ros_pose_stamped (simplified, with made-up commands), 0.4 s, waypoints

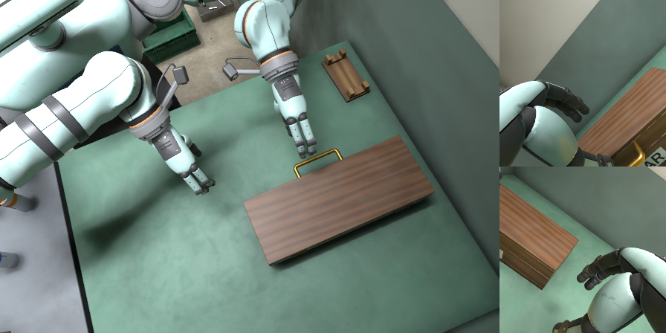R 524 51 133, 13 21 -97, 94 -35 5, 52, tips 12 7 105, 18 71 105, 4 72 105. L 608 206 142, 46 -15 -88, -82 29 -48, 52, tips 13 -7 104, 20 -72 105, 5 -72 105. Base. Camera 764 22 700, -30 15 -94, 67 74 -10
right_pose: {position: {x: 0.5236, y: 0.0507, z: 0.1327}, orientation: {x: -0.813, y: -0.569, z: -0.115, w: 0.047}}
right_gripper: {position: 0.0520}
right_thumb: {thumb_x: 0.0122, thumb_y: 0.0069, thumb_z: 0.1045}
right_index: {index_x: 0.0177, index_y: 0.0713, index_z: 0.1054}
right_middle: {middle_x: 0.0035, middle_y: 0.0717, middle_z: 0.1054}
left_pose: {position: {x: 0.6081, y: 0.2061, z: 0.1419}, orientation: {x: -0.559, y: 0.791, z: -0.201, w: 0.148}}
left_gripper: {position: 0.0518}
left_thumb: {thumb_x: 0.0127, thumb_y: -0.0072, thumb_z: 0.1043}
left_index: {index_x: 0.0199, index_y: -0.0717, index_z: 0.1050}
left_middle: {middle_x: 0.0054, middle_y: -0.0717, middle_z: 0.1050}
base: {forward: 0.0000, left: 0.0000, turn_left: 0.000}

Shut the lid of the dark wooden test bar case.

right_pose: {position: {x: 0.5236, y: 0.0510, z: 0.1327}, orientation: {x: -0.813, y: -0.569, z: -0.115, w: 0.047}}
right_gripper: {position: 0.0525}
right_thumb: {thumb_x: 0.0124, thumb_y: 0.0066, thumb_z: 0.1045}
right_index: {index_x: 0.0177, index_y: 0.0715, index_z: 0.1054}
right_middle: {middle_x: 0.0036, middle_y: 0.0720, middle_z: 0.1054}
left_pose: {position: {x: 0.6059, y: 0.2019, z: 0.1511}, orientation: {x: -0.559, y: 0.791, z: -0.202, w: 0.148}}
left_gripper: {position: 0.0524}
left_thumb: {thumb_x: 0.0127, thumb_y: -0.0069, thumb_z: 0.1043}
left_index: {index_x: 0.0198, index_y: -0.0720, index_z: 0.1050}
left_middle: {middle_x: 0.0054, middle_y: -0.0720, middle_z: 0.1050}
base: {forward: 0.0000, left: -0.0001, turn_left: 0.000}
